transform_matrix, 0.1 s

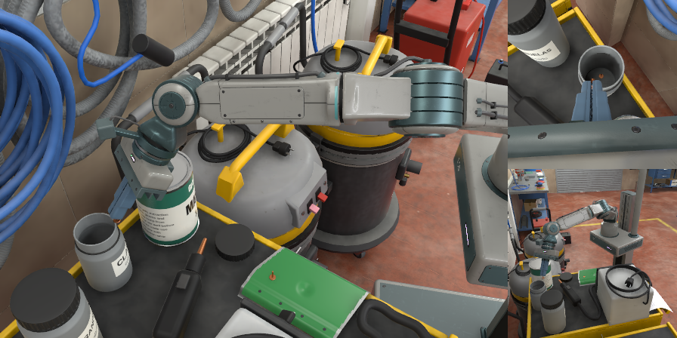R 790 324 1104, 46 37 -81, 63 -78 1, 1. Camera 463 828 1760, 13 -69 -71, -98 -19 0
matrix: 0.626 0.626 0.465 0.790 0.509 -0.780 0.365 0.324 0.591 0.008 -0.807 1.104; gripper: 0.001

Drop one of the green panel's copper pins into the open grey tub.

matrix: 0.627 0.626 0.464 0.825 0.502 -0.780 0.374 0.317 0.596 -0.001 -0.803 1.094; gripper: 0.000
